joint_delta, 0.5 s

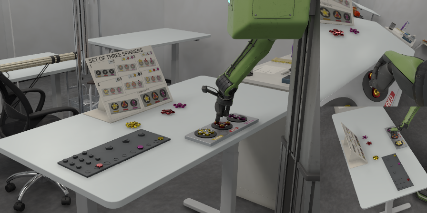R joints -44 46 73 -41 136, 78 -607 31, 14 -3 -99, -23 -97 0, 0, tips 18 39 107, 19 52 108, 6 43 74, -10 40 66. Torso joints 907. Camera 283 1114 668, 2 -95 -32, -100 -2 0

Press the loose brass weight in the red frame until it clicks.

R538481447528466501t502513492i503487492m500500497r500500497
